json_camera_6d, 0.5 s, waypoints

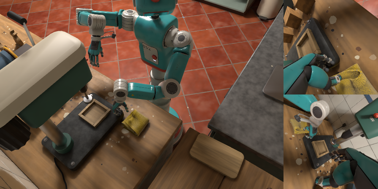R -187 -152 960, 7 57 82, -26 80 -54, 51, tips 9 1 82, 14 62 83, 3 61 82, -8 62 81, -18 61 71. L -81 75 994, 46 68 57, 84 -12 -54, 29, tips 10 -15 82, 14 -50 83, 3 -57 83, -9 -47 80, -18 -49 73. Camera 900, -7 -57 -82
{"right": {"position": [-0.187, -0.152, 0.960], "rotation": [0.964, 0.176, -0.202, -0.259, 0.801, -0.540], "gripper": 0.051, "thumb": [0.009, 0.001, 0.082], "index": [0.014, 0.062, 0.083], "middle": [0.003, 0.061, 0.082], "ring": [-0.008, 0.062, 0.081], "little": [-0.018, 0.061, 0.071]}, "left": {"position": [-0.081, 0.075, 0.994], "rotation": [0.296, -0.723, 0.624, 0.835, -0.121, -0.536], "gripper": 0.029, "thumb": [0.010, -0.015, 0.082], "index": [0.014, -0.050, 0.083], "middle": [0.003, -0.057, 0.083], "ring": [-0.009, -0.047, 0.080], "little": [-0.018, -0.049, 0.073]}}

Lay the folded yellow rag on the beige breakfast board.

{"right": {"position": [-0.186, -0.153, 0.960], "rotation": [0.964, 0.176, -0.200, -0.258, 0.801, -0.541], "gripper": 0.051, "thumb": [0.010, 0.001, 0.082], "index": [0.014, 0.062, 0.083], "middle": [0.003, 0.061, 0.082], "ring": [-0.008, 0.062, 0.081], "little": [-0.018, 0.062, 0.071]}, "left": {"position": [-0.077, 0.059, 0.965], "rotation": [0.032, -0.782, 0.622, 0.948, -0.174, -0.268], "gripper": 0.028, "thumb": [0.010, -0.016, 0.082], "index": [0.014, -0.049, 0.083], "middle": [0.003, -0.058, 0.083], "ring": [-0.009, -0.051, 0.080], "little": [-0.018, -0.051, 0.072]}}
